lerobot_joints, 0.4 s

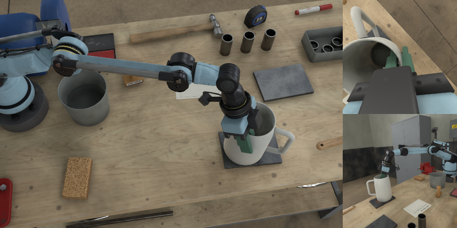R joints -24 65 86 -14 68 15, 619 227 138, 44 -5 -90, 17 -98 14, 13. Camera 691 -192 967, -29 40 -87, 81 59 0
{"j1.pos": -24.4, "j2.pos": 65.4, "j3.pos": 86.3, "j4.pos": -14.2, "j5.pos": 67.8, "j6.pos": 15.4, "grip.pos": 14}

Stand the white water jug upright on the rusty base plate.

{"j1.pos": -24.5, "j2.pos": 65.6, "j3.pos": 86.7, "j4.pos": -14.6, "j5.pos": 67.7, "j6.pos": 15.6, "grip.pos": 45}
